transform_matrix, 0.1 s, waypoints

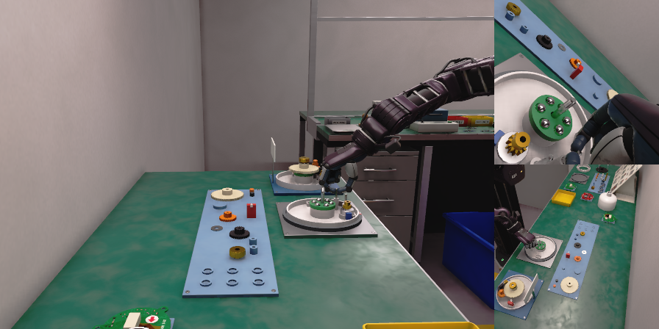R 397 -287 48, 7 -2 -100, 99 10 6, 0, tips 16 30 90, 16 44 91, 6 38 54, -8 36 48, -18 34 44. Base. Camera 445 591 332, 16 -96 -24, -99 -16 -1
matrix: -0.099 0.993 0.067 0.397 0.995 0.101 -0.023 -0.287 -0.030 0.064 -0.997 0.048; gripper: 0.000; thumb: 0.016 0.030 0.090; index: 0.016 0.044 0.091; middle: 0.006 0.038 0.054; ring: -0.008 0.036 0.048; little: -0.018 0.034 0.044
base: 0.000 0.000 0.000

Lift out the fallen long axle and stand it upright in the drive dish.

matrix: -0.099 0.993 0.067 0.397 0.995 0.101 -0.024 -0.287 -0.030 0.064 -0.997 0.048; thumb: 0.016 0.028 0.090; index: 0.016 0.047 0.091; ring: -0.008 0.035 0.048
